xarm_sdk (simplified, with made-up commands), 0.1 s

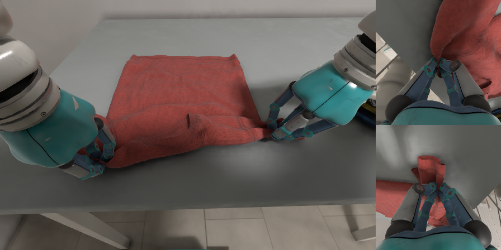R 347 -160 26, 12 26 -96, -73 68 10, 2, tips 0 -9 124, 6 0 127, 0 6 125, -9 0 124. L 289 138 26, 14 -4 -99, 92 38 11, 1, tips 0 6 124, 7 0 128, 0 -8 125, -8 0 125. Base. Head 0 48. Camera 155 0 254, 67 0 -74, 0 -100 0
right.set_servo_cartesian([346.9, -160.4, 25.6, 174.2, 15.5, -134.6])
right.set_gripper_position(15)
right.move_thumb(0.0, -9.3, 124.0)
right.move_index(6.0, 0.0, 126.7)
right.move_middle(0.0, 6.4, 125.0)
right.move_ring(-9.3, 0.0, 124.4)
left.set_servo_cartesian([289.3, 137.8, 25.9, 173.4, 5.4, 112.0])
left.set_gripper_position(8)
left.move_thumb(0.0, 6.1, 124.3)
left.move_index(7.2, 0.0, 128.1)
left.move_middle(0.0, -8.5, 125.0)
left.move_ring(-8.3, 0.0, 125.1)
base.move(0.0, 0.0, 0.0)
head.move(-0.1, 48.0)

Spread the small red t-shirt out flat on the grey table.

right.set_servo_cartesian([346.9, -160.3, 25.5, 174.2, 15.4, -134.7])
right.set_gripper_position(0)
right.move_thumb(0.0, 1.7, 115.0)
right.move_index(-13.0, 0.0, 111.7)
right.move_middle(0.0, -10.6, 110.0)
right.move_ring(9.7, 0.0, 109.4)
left.set_servo_cartesian([289.4, 137.8, 26.0, 173.5, 5.4, 112.0])
left.set_gripper_position(0)
left.move_thumb(0.0, -24.2, 98.9)
left.move_index(-41.5, 0.0, 83.7)
left.move_middle(0.0, 31.5, 86.1)
left.move_ring(31.5, 0.0, 85.3)
base.move(-0.1, 0.0, 0.0)
head.move(-0.1, 47.9)
